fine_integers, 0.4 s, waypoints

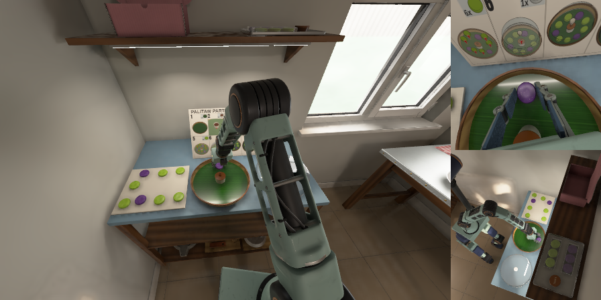R 599 247 30, 40 16 -90, 38 -93 0, 47. Camera 3 144 672, 74 8 -66, 11 -99 0
59876,24701,2971,-29270,-5743,-6609,4715

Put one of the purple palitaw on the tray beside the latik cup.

59819,24679,2850,-29154,-5873,-6524,6023
